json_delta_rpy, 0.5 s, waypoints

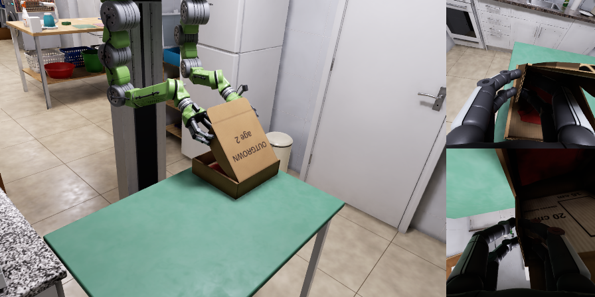R 558 -147 190, 87 0 -50, 8 99 14, 0, tips 18 -12 147, 18 4 143, -18 10 146, -18 -5 144. L 559 96 188, 87 0 -50, 7 -99 13, 0, tips 19 10 145, 18 -6 145, -18 -13 146, -18 2 145. Base. Camera 1304 -948 747, -57 67 -48, 73 68 7

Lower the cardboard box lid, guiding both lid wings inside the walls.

{"right": {"position": {"x": -7.3, "y": 0.2, "z": -14.3}, "rotation": {"roll": 0.3, "pitch": -1.7, "yaw": 0.0}, "thumb": {"thumb_x": 0.2, "thumb_y": 4.4, "thumb_z": -1.8}, "index": {"index_x": 0.0, "index_y": -3.2, "index_z": -1.5}, "middle": {"middle_x": 0.0, "middle_y": -4.5, "middle_z": -1.5}, "ring": {"ring_x": 0.0, "ring_y": 6.2, "ring_z": -3.2}}, "left": {"position": {"x": -7.5, "y": -0.5, "z": -11.0}, "rotation": {"roll": 0.0, "pitch": -2.0, "yaw": 0.0}, "thumb": {"thumb_x": 0.0, "thumb_y": -2.3, "thumb_z": -0.9}, "index": {"index_x": 0.0, "index_y": 6.1, "index_z": -2.0}, "middle": {"middle_x": 0.0, "middle_y": 8.3, "middle_z": -2.9}, "ring": {"ring_x": 0.0, "ring_y": -6.9, "ring_z": -3.3}}, "base": {"forward": -0.2, "left": 0.0, "turn_left": 0.0}}
